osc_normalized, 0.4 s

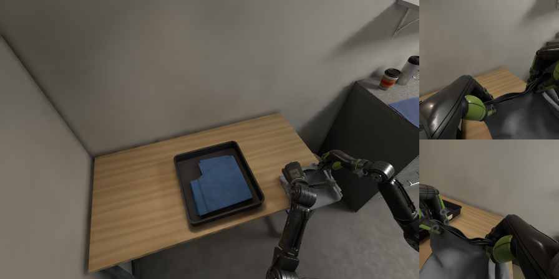R 566 -93 183, 30 42 -85, 94 1 33, 0, tips 14 36 124, 21 51 126, 2 50 126, -12 47 122, -27 88 110. L 563 29 183, 29 -44 -85, -94 2 -33, 0, tips 15 -37 126, 21 -52 126, 3 -52 127, -13 -47 122, -28 -49 109. Base. Camera 148 519 1029, 64 -16 -75, -28 -96 -4

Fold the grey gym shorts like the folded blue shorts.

[0.156, 0.008, -0.205, 0.002, 0.197, 0.007, 1.00, 0.000, 0.000, 0.000, 0.000, 0.000, 0.000, 0.000, 0.000, 0.000, 0.000, 0.000, 0.000, 0.000, 0.000, 0.000, 0.153, -0.002, -0.203, -0.002, 0.189, -0.002, 1.00, 0.000, 0.000, 0.000, 0.000, 0.000, 0.000, 0.000, 0.000, 0.000, 0.000, 0.000, 0.000, 0.000, 0.000, 0.000, 0.000, 0.000, 0.000]
